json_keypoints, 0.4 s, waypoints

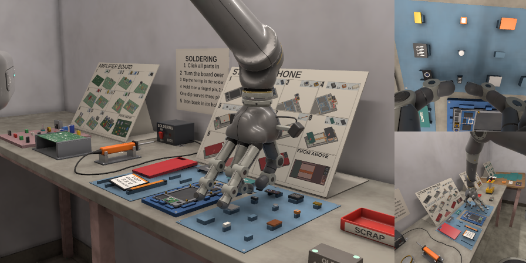R 603 56 29, 0 0 -100, -92 -38 0, 16, tips 0 -21 158, 30 124 157, 0 18 160, -30 125 157. Base. Camera 204 -671 308, 35 92 -19, 94 -35 0
{"arm": {"points": [603.3, 55.2, 149.5, 619.1, 62.5, 29.4, 586.3, 48.8, 29.5], "thumb": [0.0, -21.0, 158.3], "index": [30.3, 124.5, 156.8], "middle": [0.0, 17.9, 160.0], "ring": [-30.3, 124.8, 156.7]}, "base": [0.0, 0.0, 0.000]}

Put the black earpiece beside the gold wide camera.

{"arm": {"points": [603.3, 55.2, 137.1, 618.1, 61.7, 17.1, 587.6, 49.6, 17.2], "thumb": [0.0, -20.9, 158.4], "index": [30.3, 125.4, 157.0], "middle": [0.0, 16.9, 160.0], "ring": [-30.3, 124.3, 157.7]}, "base": [-0.9, 0.0, 0.000]}
